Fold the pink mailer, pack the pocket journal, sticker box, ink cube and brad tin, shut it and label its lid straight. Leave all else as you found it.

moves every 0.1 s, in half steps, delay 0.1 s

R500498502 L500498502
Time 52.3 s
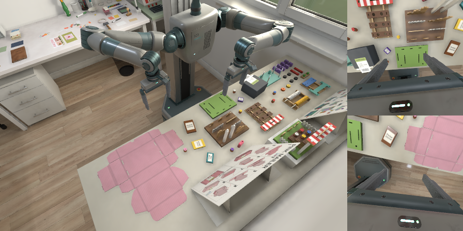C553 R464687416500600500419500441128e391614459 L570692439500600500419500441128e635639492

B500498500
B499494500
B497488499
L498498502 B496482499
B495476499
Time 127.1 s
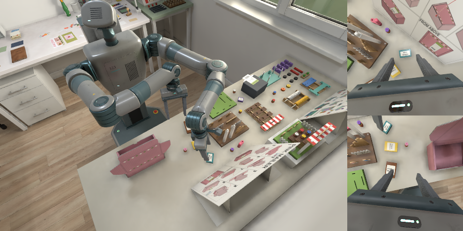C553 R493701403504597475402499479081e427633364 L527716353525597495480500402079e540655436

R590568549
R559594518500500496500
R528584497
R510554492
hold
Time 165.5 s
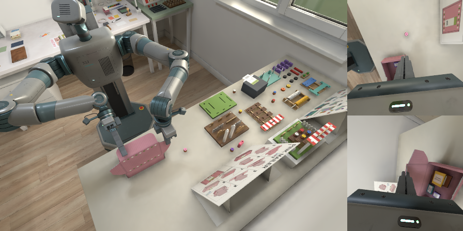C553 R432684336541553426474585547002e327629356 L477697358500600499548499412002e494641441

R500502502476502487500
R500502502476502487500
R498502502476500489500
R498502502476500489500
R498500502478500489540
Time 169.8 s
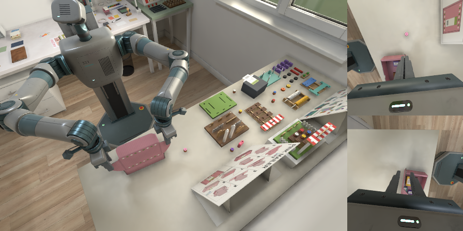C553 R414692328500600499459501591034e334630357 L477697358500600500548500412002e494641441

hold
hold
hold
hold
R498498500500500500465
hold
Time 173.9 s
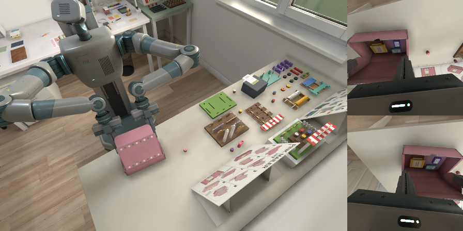C553 R416706351523583450594495535002e325623358 L459706371523583450588505548002e509647459

R494532514463500483500 L492532514463500483500
R494532510463500483500 L494532512464500485500
R494532508463502483500 L494534510464500485500
R496528508468502485500 L496528508468500487500
L496518506
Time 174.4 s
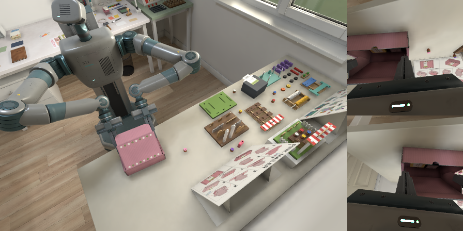C553 R415712354532564430593494536002e333631357 L458713373532564430589506546002e510659460

hold
hold
hold
L498500502
hold
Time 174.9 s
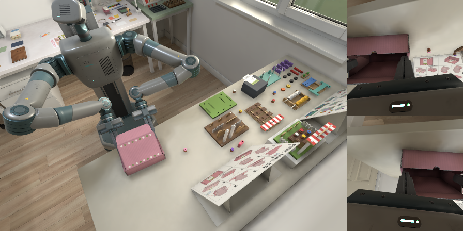C553 R415715354534556424593493537002e336636357 L458715374534556424589507546002e510664461

L498498502500500500500
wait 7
L498498502500500500516
hold
hold
hold
L496494506
L487478530
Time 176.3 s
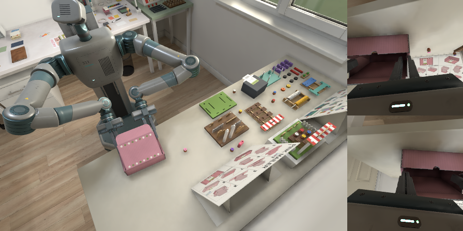C553 R415715354534556425593493536001e336636357 L457715374534556424589507546018e510664460

L484458553502502502495
L512438558512506506500
Re502502500 L541426547524510513494e549414589
L553416518539516521500e547390595
L542408495549520528495e532388577
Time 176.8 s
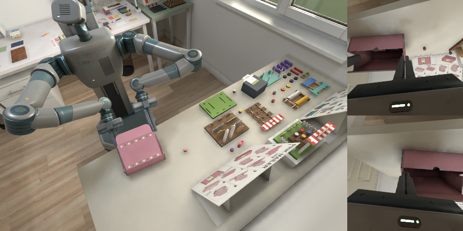C553 R415715354533556424593493536001e337636357 L461705382529565429590507543004e516654470

L513418462555524538500e507416528
L484436430556524548500
L459464401554520556500
L440492380550516560500
L432510374544512559500
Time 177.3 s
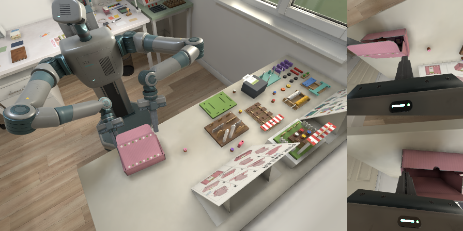C553 R415715354533556424593493536001e337636357 L461695371501588453592518535000e515643470

L434518378540510555500
L437530396536508549500
L438556434529506539500
R498500502500500498516 L441578472521504529500
L456576501513502518500
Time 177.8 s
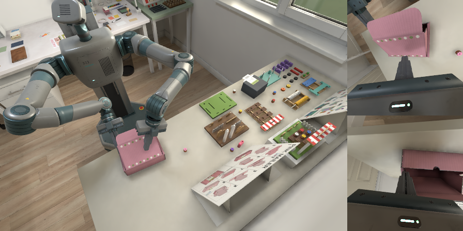C553 R415715354534556424593493536004e337636357 L449700351467592479585539536000e499649446

R496492510 L472554513
R485474534 L486530512
R468454553504498502495
R440440550514496508500e440442500
R423434540530492513494e388418504
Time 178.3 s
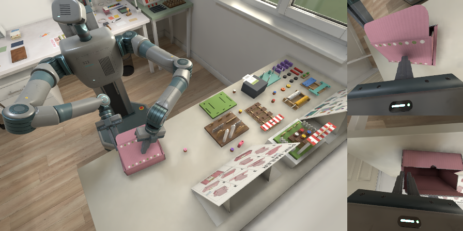C553 R413711359534557425593493537013e337635357 L445708352461591482582542537000e497656444

R429432544551488520500e358402510
R454436559567486524495e364408516
R490446568579484524500e399430519
R522462571585484521500e438464512
R548478567589486517500 L500504502500500500500
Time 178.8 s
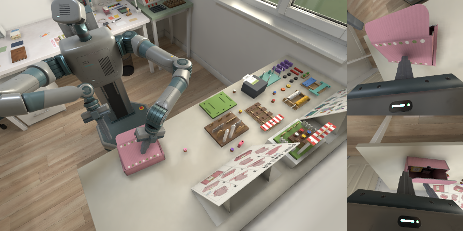C553 R403700369529583452591492541000e316619359 L444708352462591482583542537000e497656444

R566490560591488515500
R578496558590492513500
R590496557588492513500
R610494559581494515500
R614494556568496514500
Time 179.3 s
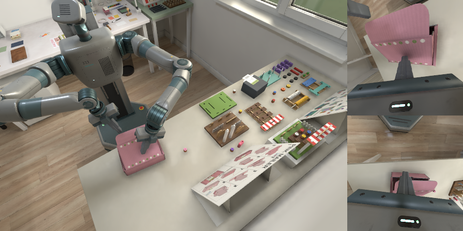C553 R416699379519598509590479538000e318623358 L444709351461590482582543537000e497656444

R587494543544498511500
hold
hold
hold
hold
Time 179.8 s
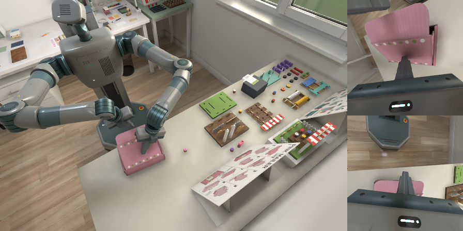C553 R429698386513594533591476534000e335632357 L444709351461590482582543537000e497656444

hold
R504506492500502500500
R507512484
R509516482
R508518486500502500500
R504522492
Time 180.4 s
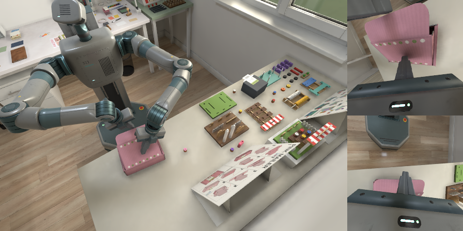C553 R430700384513593533591475533000e336633357 L444709351461590482582543537000e497656444

R502528494
R502534492
R504534490
R506534488496500496500
R505532484492500496500
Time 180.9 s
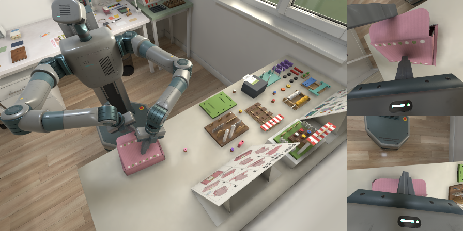C553 R430705383513593534591475532000e337636357 L444708351461590482582543537000e497656444

R507532480486500494500
R509532478482500493500
R511530474480500491500
R511526472480500491500
R513520470480500491500
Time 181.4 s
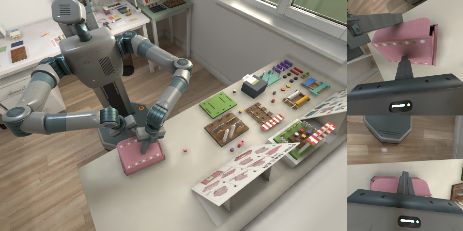C553 R432712380516595527590475535000e336638356 L444708351461590482582543537000e497656444

R513512470480500491500e500488502
R513506468478500491500
R513500466480500491500
R511496474484500493500 L500510502502502498500
L500516500
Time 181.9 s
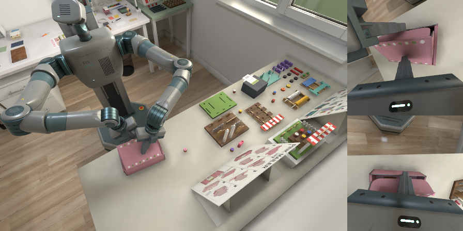C553 R434715374522597514589474538000e336636356 L445708351461590482582543537000e497656444

L500520500
R502496496 L498524502
L498526506502502500500
L498526508
R496498506 L498522508
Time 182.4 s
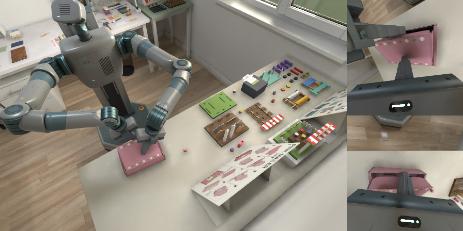C553 R435715372523597511588474539000e336635357 L444710351461590483583543537000e497657443

R492496514 L498522508500500498500
R487492526 L498522508
R485490532 L498526508
R487490530 L500528506
L500530506
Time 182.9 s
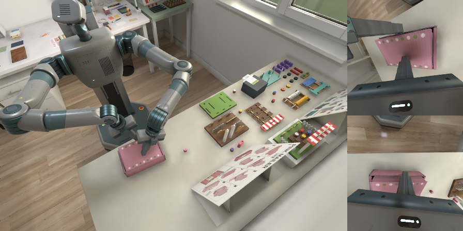C553 R434714375524597510588474539000e335634357 L444713352461590483583543536000e497659444

L500528504
L502524502
L502518502
hold
hold
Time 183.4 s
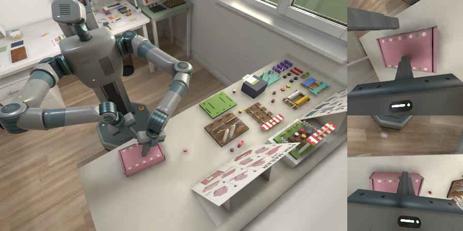C553 R433713377524597510588474539000e334633357 L444717352461590483583543536000e497661444

hold
R486460498494496502500 L518470515
R476426495488488506514 L537432533502498496500
R479412483476472515507 L558410564502498494500
R491426474465458521497 L569408592504496492500
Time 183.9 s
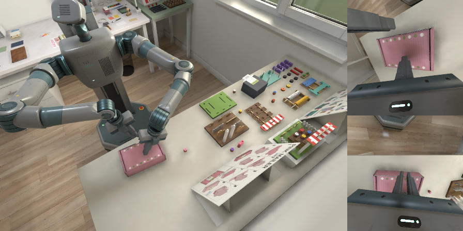C553 R431708376522597508587477543014e333630357 L447713354461591483583542537000e499659445

R507450464457450527500 L580428616506496490500
R517466455453446529500 L586444623508496488500
R522474451451444530500 L586456629508496488500
R522474451451444530515 L586460633508496488500e560466612
R524474451451444528507e575460546 L586462635508496488500
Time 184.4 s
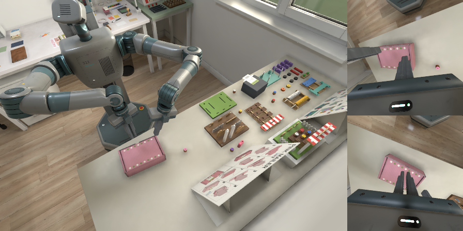C553 R433699369506599484569507572023e345619364 L463700375469594485585535540000e511650463

R524474451451444530490 L586462635508496488500
R526472449451444530500 L586464635508496488500
R526472449451444530503 L586466633508496488500
R528470449451442528500 L588466633508496488500
R528470451451442528504 L586464633510496488500
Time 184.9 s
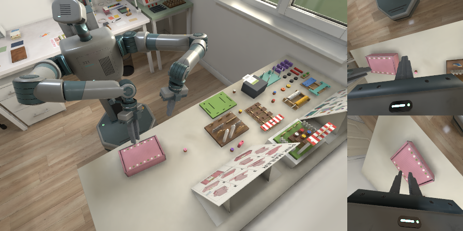C553 R438694359499589454534543584022e358612372 L480693401476596487586527544000e521645486

R531468453451442528500 L586464635510496488500
R529470457453446527500 L582464627508496488500
R523476469465460519500 L561474594506496490500
L534484555
L513492524
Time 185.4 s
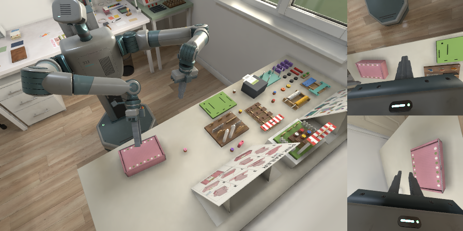C553 R444689351505572431496569572026e364607378 L495687424484598490586519547000e525644509

hold
hold
hold
hold
hold
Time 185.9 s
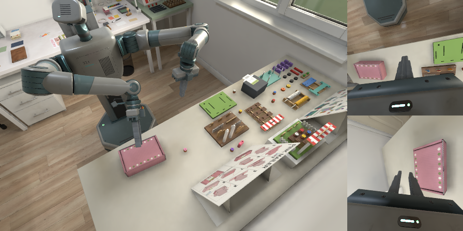C553 R444689351507571429494571570026e364607379 L496687426485598491586518548000e525644511

B500502501
B501508505
B501516512
B501525519
B502534525
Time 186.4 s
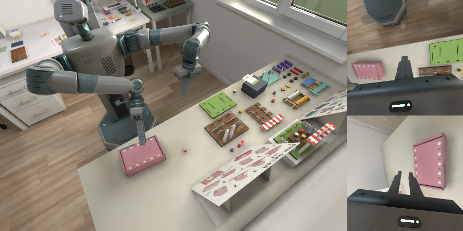C553 R451689354508571430492571570026e369607380 L501686430485599491585517550000e528644515

B502542530
L500500502 B502549535
B502555539
B502560544
B502564547
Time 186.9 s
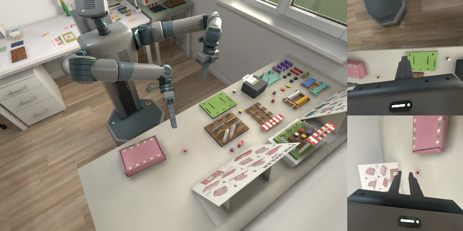C553 R491689378517571431484571569026e403607392 L531687460486598489578517560000e546644544

B502568550
B502570551
B502571552
B502571552
B502570551
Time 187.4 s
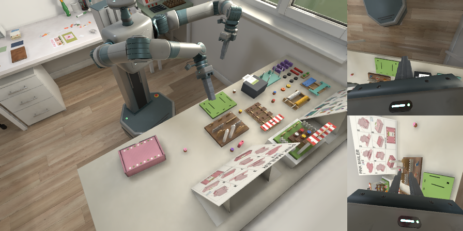C553 R543689422529571435471571565026e453607420 L567687510488598487566518573000e566644595

B502567549
B502563546
B502559543
R496498496500500500500 B502553539
R496498498 B502546534
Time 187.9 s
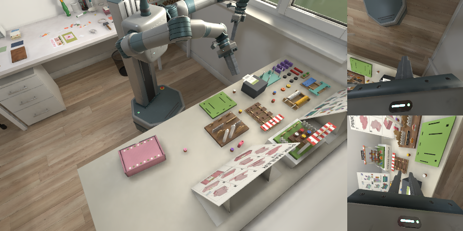C553 R583689471539571441461571559026e495607454 L592687561491598485553518583000e577644646

B502539529
B502532523
B501523517
B501514510
hold
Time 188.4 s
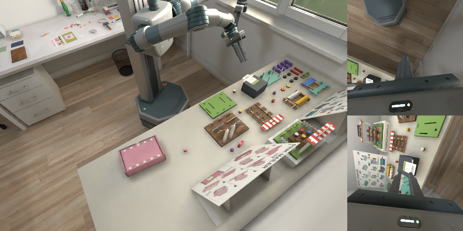C553 R600689498544571444456571555026e517607476 L602687589492598484546518587000e579644675

hold
hold
hold
hold
R502536498482502487500
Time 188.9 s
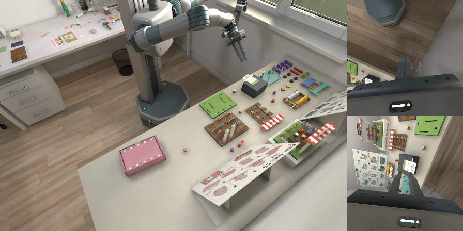C553 R600689499544571445456571555026e518607478 L602687590492598484545518587000e579644677

R504574492465502473500
R506610490451502462500
R510616492445500456500e581634582 L498498498
R521604479449500458500e572652564
R531588465455498463500e555662530
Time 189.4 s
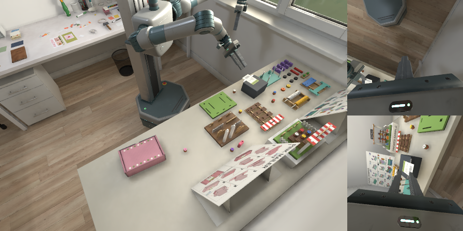C553 R602705497554546429471589536026e527617488 L602687590492598484545518587000e579644677

R535558457469500473500e532624507
R527534461481500483500
R517510473
R508502486496500496474
hold
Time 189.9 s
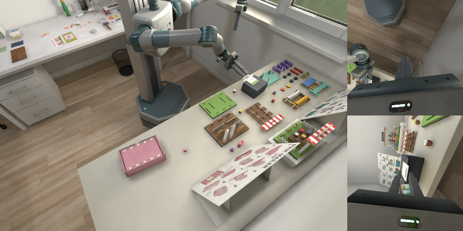C553 R608715490559524423485597520023e534639491 L602687590492598484545517587000e579644677

hold
hold
hold
hold
R498494496504500504500
R498490498506498506500
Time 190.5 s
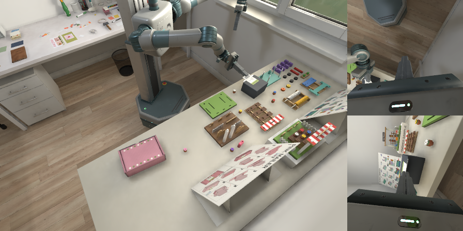C553 R608714490559523423486597519000e534639491 L602687590492598484545518587000e579644677

R496482500508500506500
R494470502508500506500
R490440508516500511500
R483410517525498519500
R473390527529486523500
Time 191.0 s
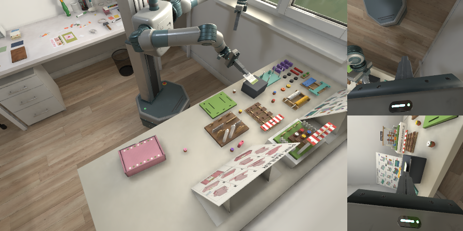C553 R607709491558532425481595525000e532634488 L602687590492598484545518587000e579644677

R463392539527470523500
R453414547519452519500
R446442552510436514500
R442466554506428508500e423442406
R442480552502426504500e425460408
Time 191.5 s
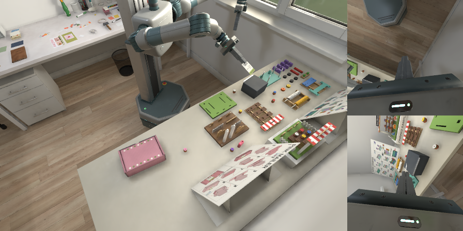C553 R600692498569549446461587530000e520614474 L602687590492598484545518587000e579644677

R453488539502444502500
R469494525
hold
hold
hold
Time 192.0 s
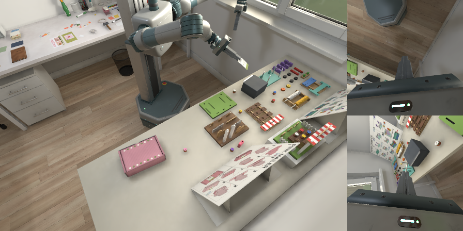C553 R593690505581550469453586518000e510608462 L602687590492598484545518587000e579644677

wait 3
R498498498
hold
hold
R498500498 B500498498
B500492490
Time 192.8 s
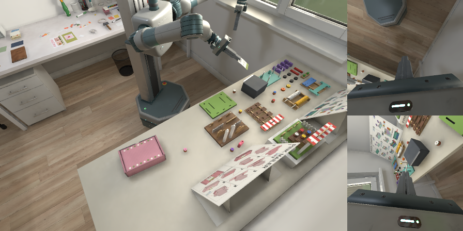C553 R593690505581550469453586518000e510608462 L602687590492598484545518587000e579644677

B500482478
R496498494500500498500 B500472466
B500464455
B500456445
R496498500 B500449437
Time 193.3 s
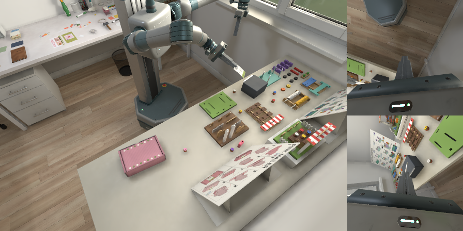C553 R581690482577550461455587522000e493609446 L597687566491598485553518583000e583644655

B499444430
B498440424
B497437420
B498435418
B498435418
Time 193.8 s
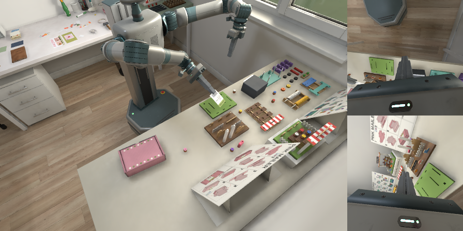C553 R536691425565550443462587532000e443609414 L573687503487598488573518567000e582644592

B498436420
B498439423
B498443429
B499449436
B499456445
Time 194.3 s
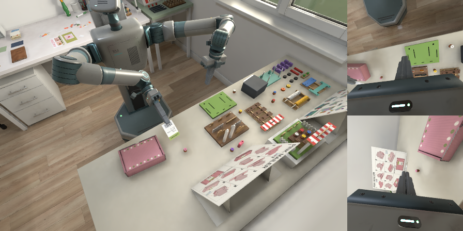C553 R466691376545550426474587542000e369609392 L524687438484598493589517542000e557644517

B500464454
B500473465
B500482477
B500492489
hold
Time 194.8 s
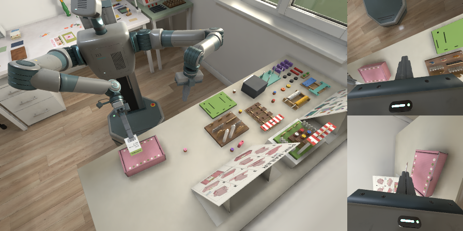C553 R432691362536550421480587545000e343609391 L498687416484599495594517530000e544644494

hold
hold
hold
hold
R498524498486500494500 L469506461500498500500
